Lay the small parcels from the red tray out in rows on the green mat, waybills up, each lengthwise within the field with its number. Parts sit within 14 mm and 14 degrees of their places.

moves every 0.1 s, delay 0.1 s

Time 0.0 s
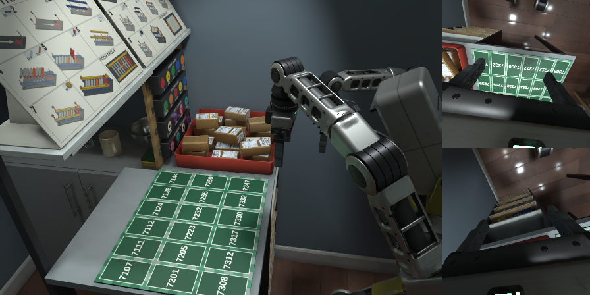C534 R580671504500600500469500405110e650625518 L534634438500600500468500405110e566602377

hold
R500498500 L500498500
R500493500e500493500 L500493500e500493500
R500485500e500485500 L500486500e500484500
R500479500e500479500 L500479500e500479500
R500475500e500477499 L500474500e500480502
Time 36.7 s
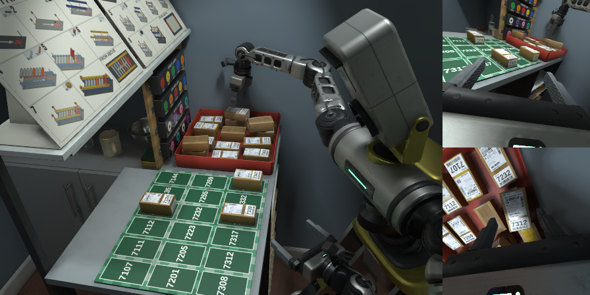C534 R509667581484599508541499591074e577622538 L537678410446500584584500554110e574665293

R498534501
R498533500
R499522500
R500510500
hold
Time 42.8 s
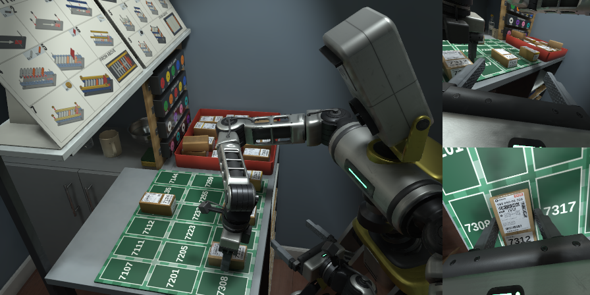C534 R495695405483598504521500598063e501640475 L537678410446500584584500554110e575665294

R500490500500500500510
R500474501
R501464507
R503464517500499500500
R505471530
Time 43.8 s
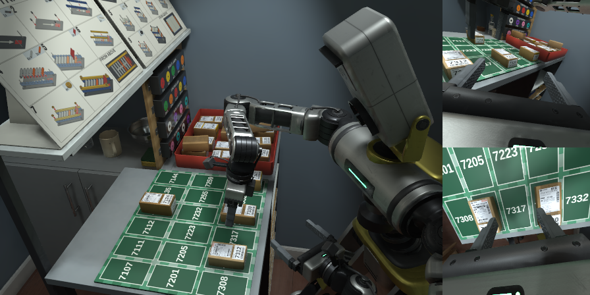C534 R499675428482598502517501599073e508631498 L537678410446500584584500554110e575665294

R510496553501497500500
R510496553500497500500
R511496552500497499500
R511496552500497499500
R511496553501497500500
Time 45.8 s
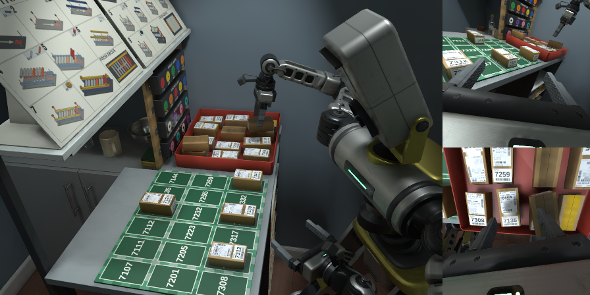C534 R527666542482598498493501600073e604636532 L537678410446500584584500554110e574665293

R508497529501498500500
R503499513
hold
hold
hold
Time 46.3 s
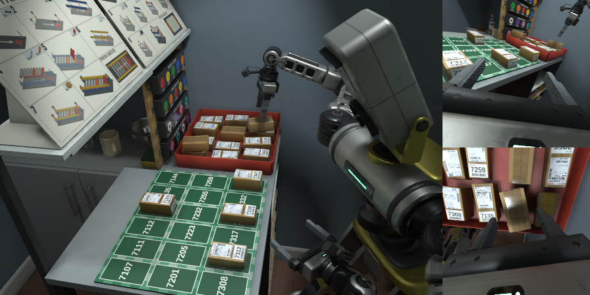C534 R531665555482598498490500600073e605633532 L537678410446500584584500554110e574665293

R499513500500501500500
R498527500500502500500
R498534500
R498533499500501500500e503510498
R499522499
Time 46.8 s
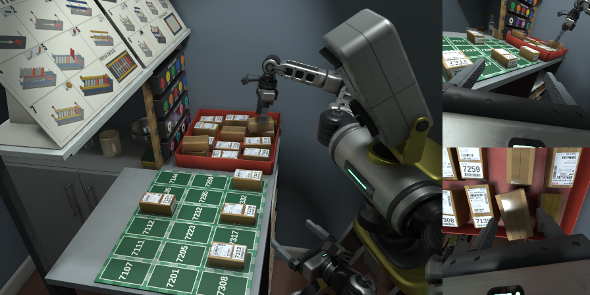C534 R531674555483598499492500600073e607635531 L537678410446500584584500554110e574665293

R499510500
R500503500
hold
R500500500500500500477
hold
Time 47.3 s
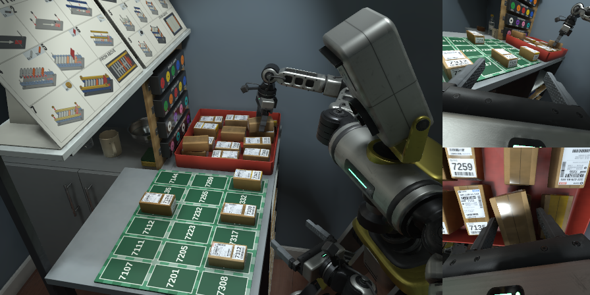C534 R530681555483598499492500600073e607637531 L537678410446500584584500554110e575665294

hold
hold
R500498500
R500488500500500500495
R500478499
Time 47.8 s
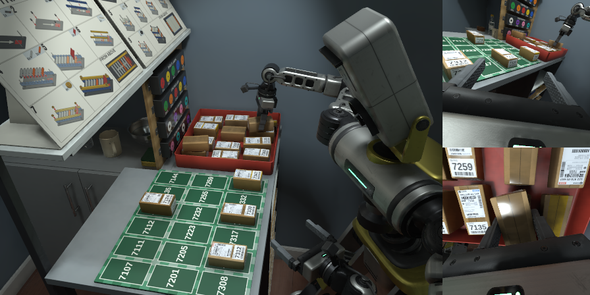C534 R530680555483598499492500600055e607637531 L537678410446500584584500554110e575665294

R500483499
hold
R500499500
hold
R499499497
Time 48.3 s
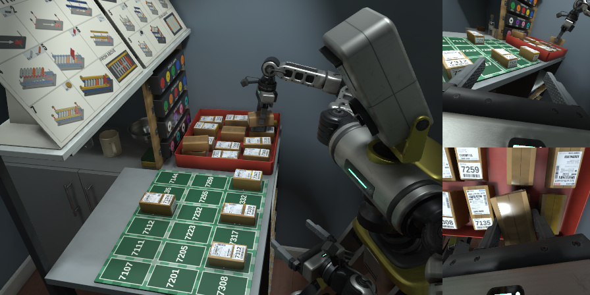C534 R530674554483598499492500600054e606635531 L537678410446500584584500554110e575665294

R496497483500503500500
R492494467500507500500e500500500
R489492455500510500500e496500502
R487492449499512500500e493498503
R487492447499513500500e487496506
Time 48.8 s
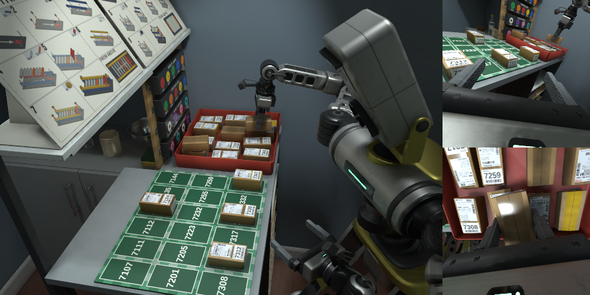C534 R526672539483598501504499600054e606635532 L537678410446500584584500554110e574665293

R487491447499514500500e480495508
R487491447500514499500e473495510
R487491447500514500500e464494510
R488492447499515500500e458496510
R488491447499515500500
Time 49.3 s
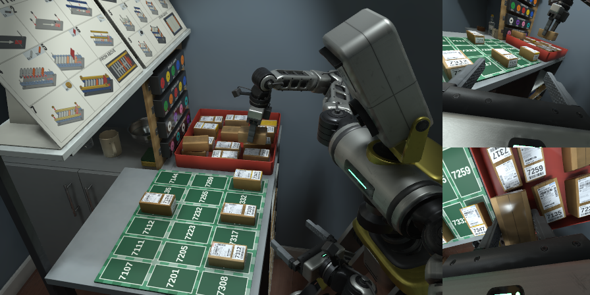C534 R519667510483598506529499596054e593632536 L537678410446500584584500554110e574665294

R487491448499515500500
R487491447499515500500 L498499501500499500467
R487491447499515500500 L489491510501497500500
R487492447500514499500 L478482519501496500500
R487492448500514499500 L473474525500494500500
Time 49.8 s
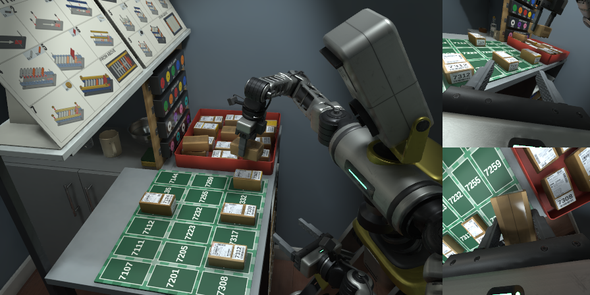C534 R512662482485598510554500584054e559630537 L533676413444500583583500556077e571666295

R487492447499514500500e430496463 L473469526499493500500e447490533
R487491446499513500500e441485459 L476466526499492500500e449486536
R488491447500511500500e452476457 L478466525500493500500e456483537
R489492453500508501500e465472461 L475472527500495500500
R491493461499504501500e477476469 L471479530500496500500
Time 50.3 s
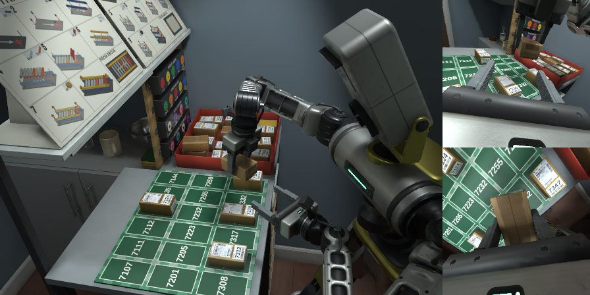C534 R505658454489598513572499570054e523626517 L520659428434500575575500566077e545660313

R495496478499502500500e489485482 L471488531
R498499493 L473496529
L483500518
L493501507
L498501501
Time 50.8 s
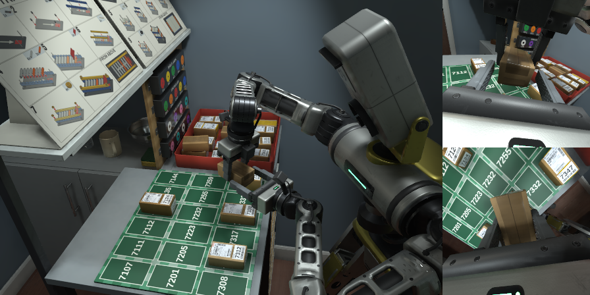C534 R503656446489598513574500568054e516619508 L507654441432500573573500568077e534656329

hold
R500500500
L500500500500500500472
hold
hold
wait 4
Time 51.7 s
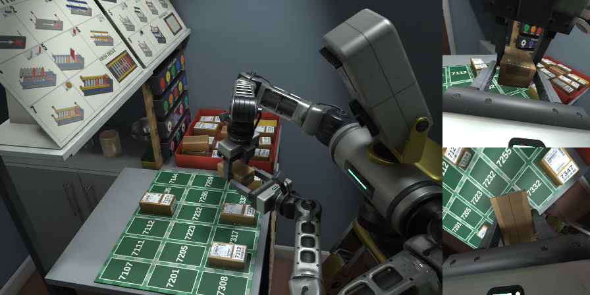C534 R503656446489598513574500568054e516619508 L507654441432500573573500568054e534656329

L501500500
L501500500500500500494
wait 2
R500500500500500500540
R500500500500500500540
R500500500500500500524
hold
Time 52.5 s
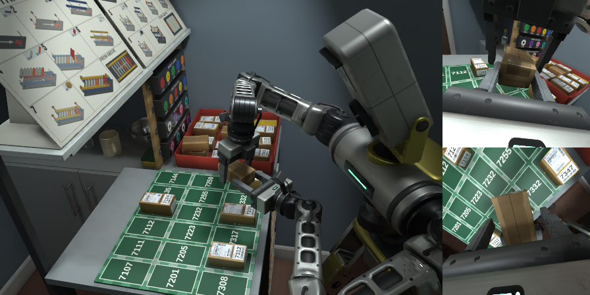C534 R503656446489598513573500568095e516619508 L507655441432500573573500568054e534656329

R500493500e502493501 L499500499506500494500
R501480499e504482499 L499500500517500482500
R502470498e507473498 L500500500527500472500
R502469498e510469498 L501499500534500465500
R501477499e508477498 L500500500537500461500
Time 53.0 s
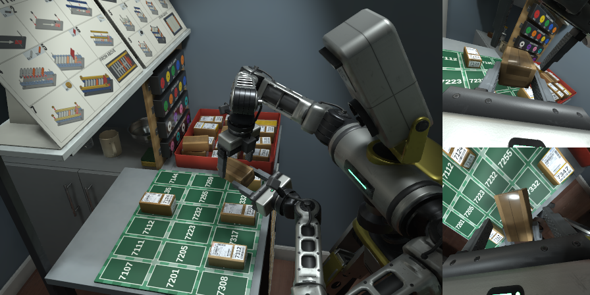C534 R503649445489598513573500568095e518612508 L507655441432500573569468564054e537664330

R500489500 L500500500538500460500
R500498500 L500500500538500461500
L500500500538499461500
L501499500538500460500
L500500500538500460500
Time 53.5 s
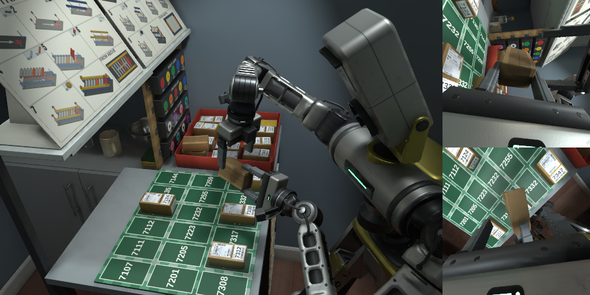C534 R503643445489598513573499568095e520606507 L507655441432500573516402514054e552686336

L500500500538500461500
L500500500537500461500
L500499500537500460500
L500499500538500460500
L500500500537499462500e526511527
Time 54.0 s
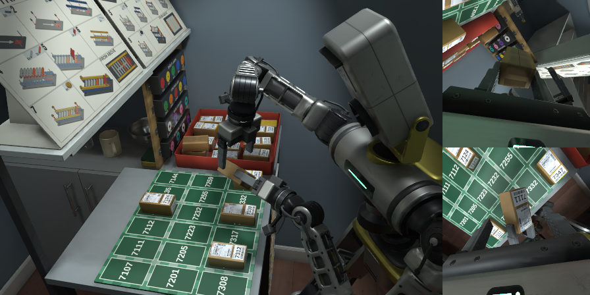C534 R503643445489598513573500568095e520606507 L507655441432500574446432450054e570701352

L500500500534499464500e509504510
L500500500525500473500e499500499
L500499500512501488500
L501500500503500497500
L500500500
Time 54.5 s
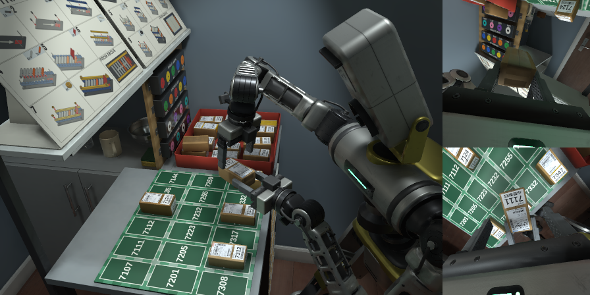C534 R503643445489598513573500568095e520606507 L507655441432500573427500432054e576703358

hold
R499507500501500501478e502498502
R498520501502500503500e503497502
R498529502503500504500e501502502
R499532502503500503500
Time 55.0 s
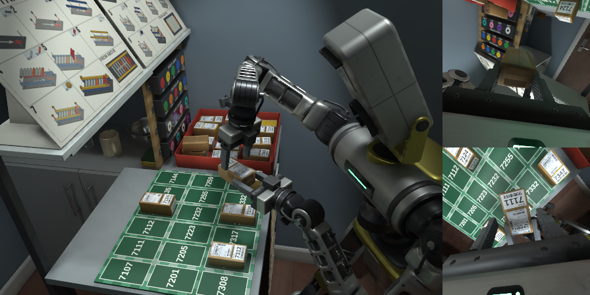C534 R503647445487598515573500568073e521605507 L507655441432500573427500432054e576704358

R499526502502500502500
R499514501
R500505500
hold
hold
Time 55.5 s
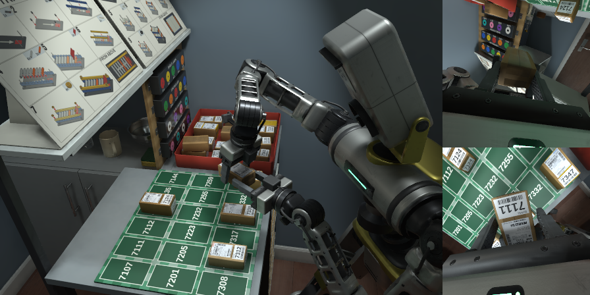C534 R502658446483597517573500568073e519608508 L507655441432500573427500432054e576704358

R500500500500500500477
hold
hold
hold
L501500500500500500519
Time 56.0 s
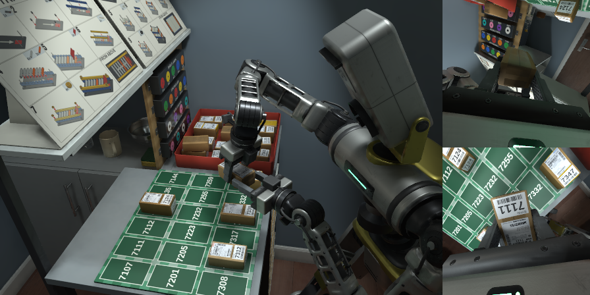C534 R502658446483597518573500568054e519609508 L507655441432500573427500432054e576704358

R500500500500500500494
hold
hold
R498500501 L501500498
R488501507 L511501488
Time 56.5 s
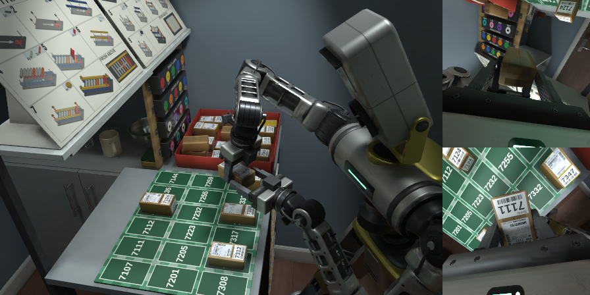C534 R502658446483597518573500568054e519609508 L507655441432500573427500432073e576704359

R477502511500499500500 L522503476500501500500
R466506505500496500500 L529509469500502500500
R458510494500493500500 L531516467500503500500
R455512484500489501500 L529525469500505500500
R455513478500487501500e483502476 L526532473500507500500
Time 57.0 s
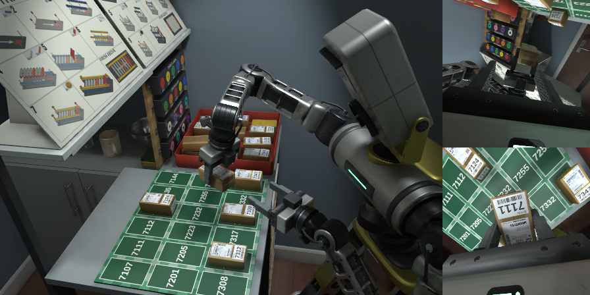C534 R486661447483597516568500573054e518612508 L520660427434500575425500434073e587706343

R455514476500486501500e483502474 L525535473500508500500
R455514476500485501500e484504474 L526535472501507500500
R456514476500485501500 L526528474501506500500
R456513476500485501500 L524520478500505500500
R456514475500485501500 L515511487
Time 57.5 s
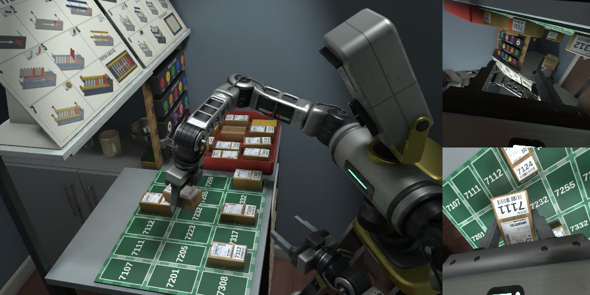C534 R462669435479597512547499588054e509614494 L534676412444500583417500444073e604692311

R456514475499485501500
R456515476499486501500
R458517476500488501500
R462523478500491501500
R468529481
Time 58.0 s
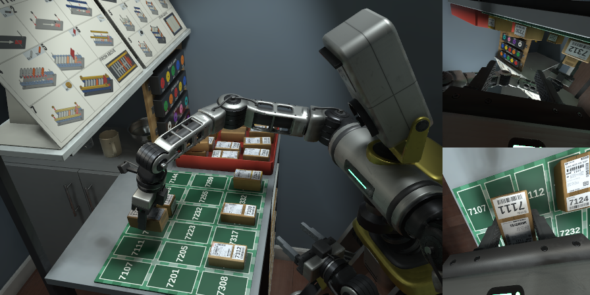C534 R439678423477597506524500597054e502621474 L536678410445500584416500445073e607687305

R479533488 L500500500
R490534493500499501500
R497525497
R499513499
R500504499
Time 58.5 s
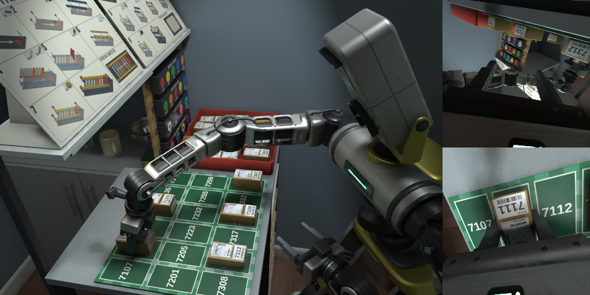C534 R431693419476597505521500598054e500632461 L536678410445500584416500445073e607687305

hold
hold
R500500499500500500510
R500500499500500500507
R500500500
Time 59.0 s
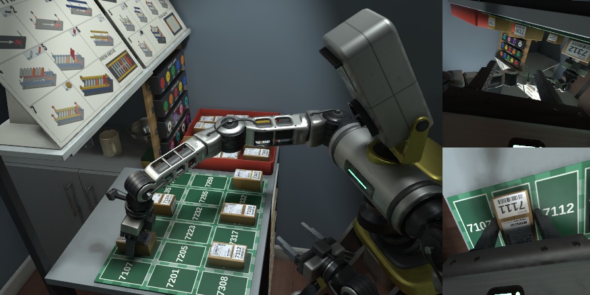C534 R431694418476597505521500598064e500632460 L536678410445500584416500445073e607687305

hold
R500491501500500500512
R500475500
R503467506
R509470518500499500500
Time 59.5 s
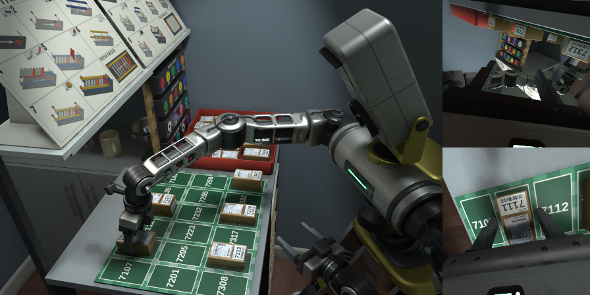C534 R431687419476597505521500598073e500630461 L536678410445500584416500445073e607687305

R514478532500498500500
R519484543500497500500
R522489549500497501500
R523492551500497501500e519490558
R523493552500497500500e523493554
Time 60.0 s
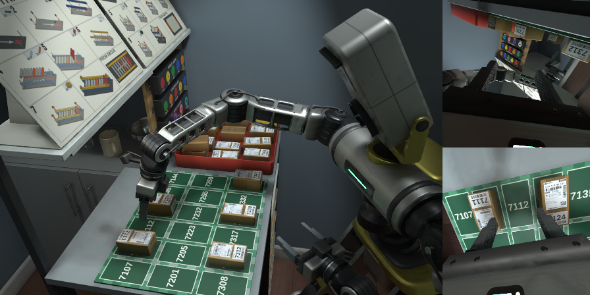C534 R440677439474597504517500599073e504622485 L536678410445500584416500445073e607687305

R522493552500497500500
R521494552500496501500
R520494552500496501500
R520493552500496500500
R519492553501497500500
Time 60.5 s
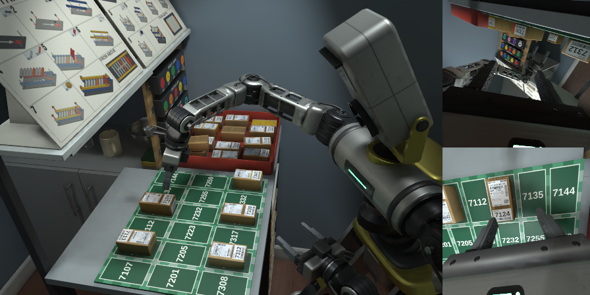C534 R452673467472596502510501600073e519622512 L536678410445500584416500445073e607687305

R517493553501497501500
R516493553500496501500
R516493554500496501500
R515493554500497501500
R514493554501497501500
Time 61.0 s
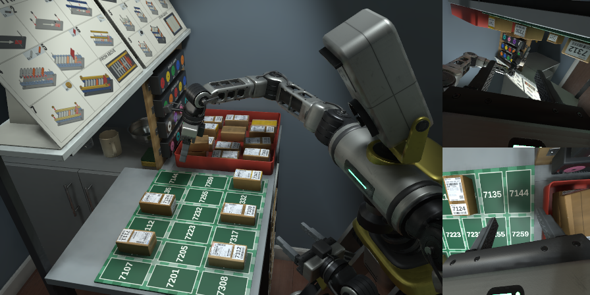C534 R462669496470595500503501600073e539627529 L536678410445500584416500445073e607687305

R514493554501497500500
R512493551500497500500
R511494544500498501500
R507496531
R503498514501499500500
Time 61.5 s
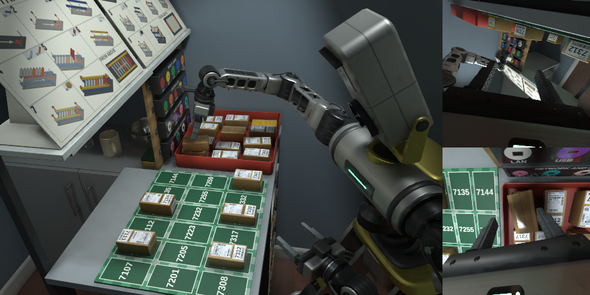C534 R469666522469595499498501600073e554632536 L536678410445500584416500445073e607687305

hold
hold
hold
R498515500
R497529499
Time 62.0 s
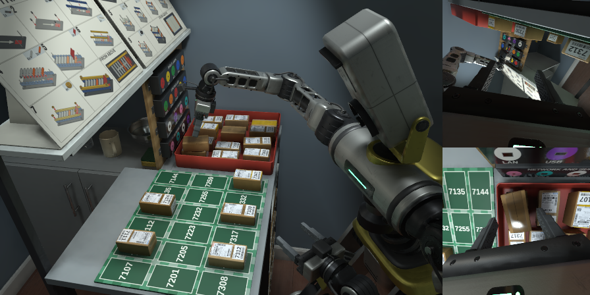C534 R469666524469595499497500600073e555633536 L537678410445500584416500445073e607687305

R496535499
R497533500
R498523500
R499511500
hold
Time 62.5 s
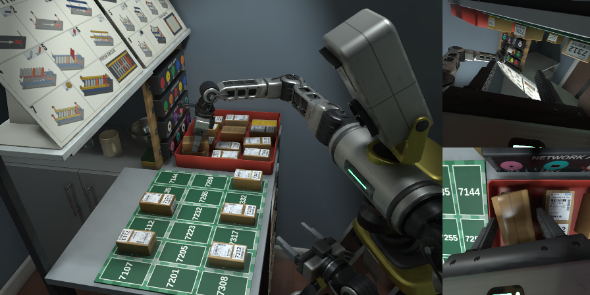C534 R468681524469595499497500600073e556633536 L536678410445500584416500445073e607687305

hold
R500500500500500500476
hold
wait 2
R500498500500500500494
R500488500
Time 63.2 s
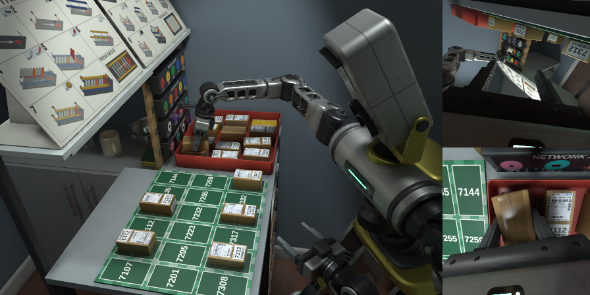C534 R468682524469595499497500600054e556634536 L536678410445500584416500445073e607687305

R500478499
R500483499
R500494500
R500499500
hold
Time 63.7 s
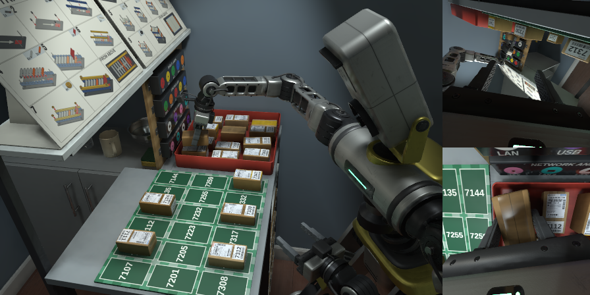C534 R468675524469595499497500600054e555633536 L536678410445500584416500445073e607687305

R501499497500501500500
R507496485500505500500
R514493470500509500500
R519490459500512500500
R521489455500514499500
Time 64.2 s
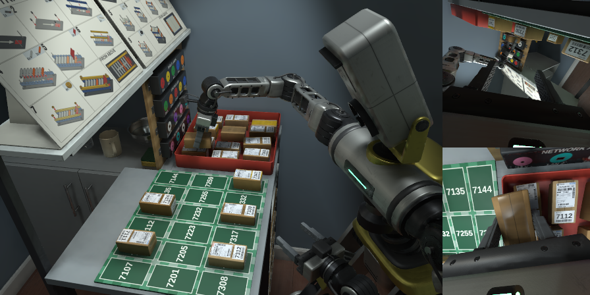C534 R472673515469595502507500600054e556633536 L536678410445500584416500445073e607687305

R521489453499516499500
R521489452499517500500
R522489452500517500500
R522488452500517499500 L498499501500500500504
R522488452499517499500 L488492510500498500500
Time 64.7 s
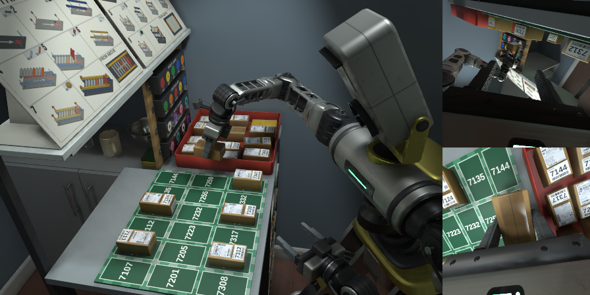C534 R483667489471595512536500593054e550631534 L536678410445500584416500445073e607687305

R522489452499517499500e464484480 L478484520500496500500
R522489452500517499500e462478476 L473475525500494501500
R522488452500517500500e460478469 L473469526500493500500
R522488452500516500500e461478464 L476465526500492500500
R521489453499514499500e467471461 L478464525500493500500
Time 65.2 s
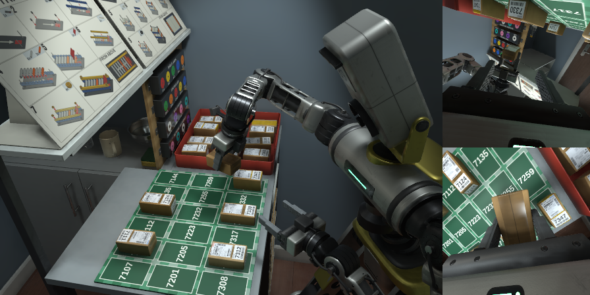C534 R495661463476595520563500578054e530622522 L524666422438500578422500438077e598701325

R519490457499511499500e477465463 L476470527500495500500
R516492465499507500500e486468467 L472478530500496500500
R509496480e495480483 L470489532
R503498493499501500500 L473496529
L483500519
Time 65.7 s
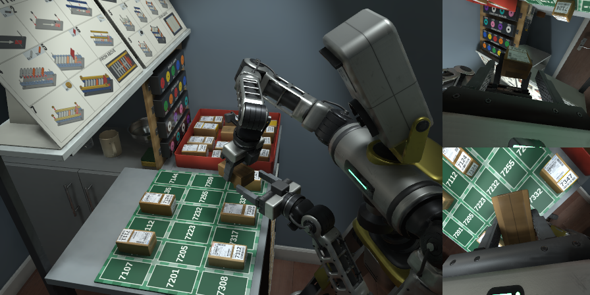C534 R502657446479595523573500568054e518607505 L510654438432500573427500432077e581705355

L493501508
R500500500
hold
hold
L500500500500500500472
hold
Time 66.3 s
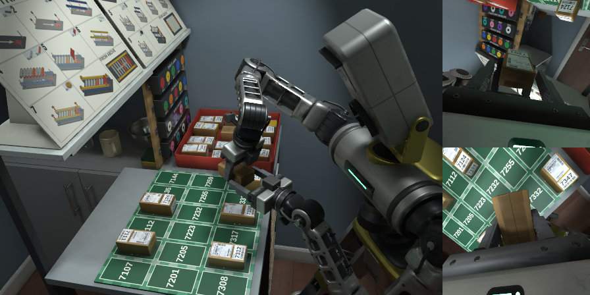C534 R502657446479595522573500568054e518607505 L507654441432500573427500432077e577704359

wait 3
L501500500500500500494
hold
hold
R499500500500500500540
R499500500500500500540
R500500500500500500531
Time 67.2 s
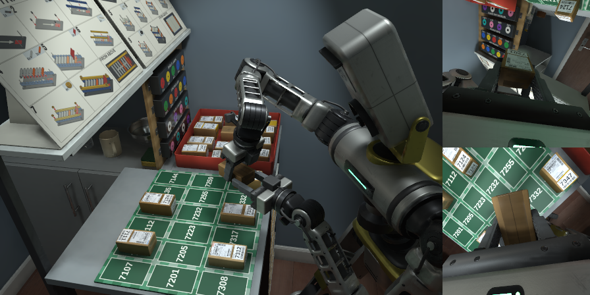C534 R502657446479595522573500568065e518607505 L507655441432500573427500432054e577704359

hold
R501492499500500499500 L499500500494500506500
R501479498499500498500e506487500 L499500500483500518500
R502470497498500498500e510481500 L500499500473500528500
R503469497497500498500e510482500 L501499500467500535500
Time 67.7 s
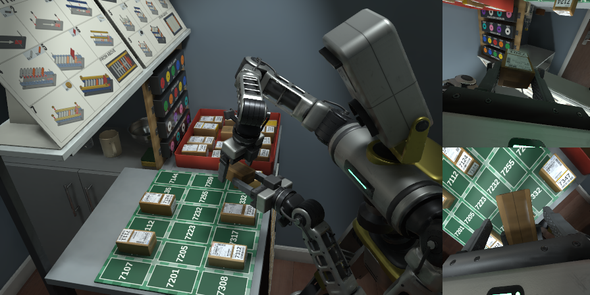C534 R503653445480596522573500568096e519604505 L507655441432500573428483433054e574703356

R502477498498500498500e508486500 L500500500464501539500
R500489499 L499500500462501540500
R500498500 L499500500462500540500
L500500500463500540500
L501500500463500540500
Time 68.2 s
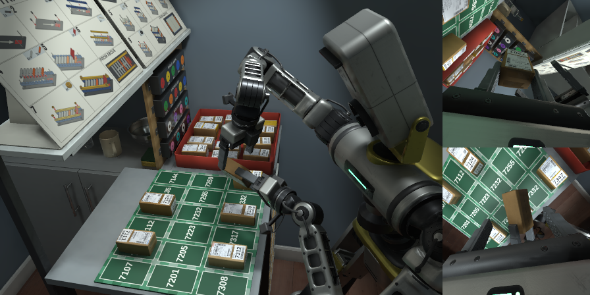C534 R503643445483597519573500568096e523598505 L507654441432500573470409473054e555690339

L500499500462500540500
L500499500462500540500
L500500500463500540500
L500500500463500540500
L500500500462500540500
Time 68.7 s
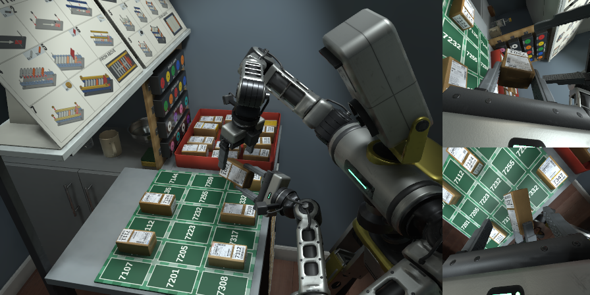C534 R503643445482597519573500568096e523599505 L507654441432500573543419539054e540670330

L500500500463500538500e480449500
L500500500466500536500
L500499500475500527500
L500499500488500512500
hold
